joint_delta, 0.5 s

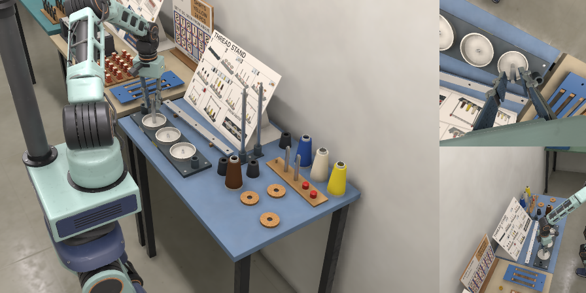R joints -72 61 -28 76 32 51 172, 375 492 106, 0 0 -100, -69 72 0, 30. Torso joints 437. Base. Camera -187 -1024 1151, 38 69 -62, 87 -49 0

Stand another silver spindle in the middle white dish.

R475407456556487547356503 B500500500
